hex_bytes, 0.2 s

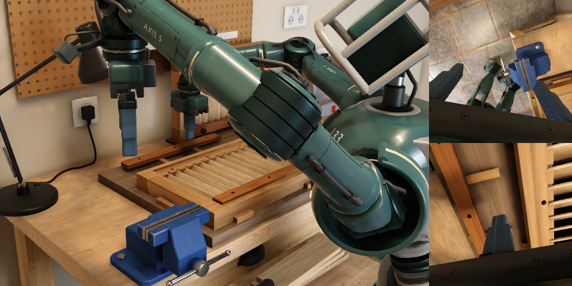R -62 506 1395, 1 100 1, 70 0 -72, 0. L -130 274 751, 0 100 0, -20 0 98, 110. Base. Camera 621, 1 36 93, 100 -2 0

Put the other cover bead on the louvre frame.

7FA754816800800800A2E800800800800800800000800800800
